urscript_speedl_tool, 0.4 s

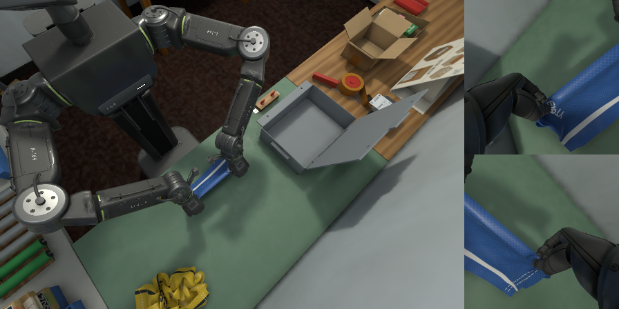R -142 835 125, -22 94 25, 63 34 -70, 1, tips 15 31 104, 17 45 105, 3 45 105, -11 41 102, -23 41 92. L -2 834 247, -23 94 25, -63 -34 70, 0, tips 15 -31 104, 17 -44 105, 3 -43 104, -11 -39 103, -23 -40 92. Base. Camera 951, 0 94 35, 100 1 0

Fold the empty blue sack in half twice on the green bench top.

speedl(in_tool([-0.001, -0.209, -0.090, 0.19, 0.00, -0.01]), a=5) # right
rq_move(255) # right
set_thumb([0.000, 0.000, 0.000]) # right
set_index([0.000, 0.000, 0.000]) # right
set_middle([0.000, 0.000, 0.000]) # right
set_ring([0.000, 0.000, 0.000]) # right
set_little([0.000, 0.000, 0.000]) # right
speedl(in_tool([0.002, 0.210, -0.088, -0.17, 0.01, -0.01]), a=5) # left
rq_move(255) # left
set_thumb([0.000, 0.000, 0.000]) # left
set_index([0.000, 0.000, 0.000]) # left
set_middle([0.000, 0.000, 0.000]) # left
set_ring([0.000, 0.000, 0.000]) # left
set_little([0.000, 0.000, 0.000]) # left
set_base([0.000, 0.000, 0.000])
